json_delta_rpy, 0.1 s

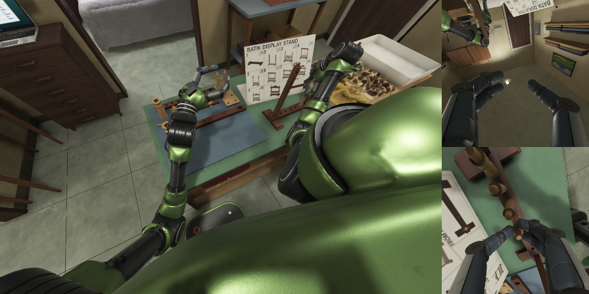R 461 -722 127, -4 3 -100, -94 34 5, 5, tips 0 -10 145, 12 11 146, -12 14 147. L 492 -221 362, 24 -94 23, 91 30 27, 39, tips 0 29 145, 12 -28 146, -12 -27 146. Base. Head -26 61. Camera 92 -31 673, 43 -21 -88, -43 -90 0

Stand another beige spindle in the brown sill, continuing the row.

{"right": {"position": {"x": 0.3, "y": 0.2, "z": 1.6}, "grip": 0.06, "thumb": {"thumb_x": 0.0, "thumb_y": -2.8, "thumb_z": 0.7}, "index": {"index_x": 0.0, "index_y": 2.2, "index_z": 0.1}, "middle": {"middle_x": 0.0, "middle_y": 3.2, "middle_z": 0.6}}, "left": {"grip": 0.32}}
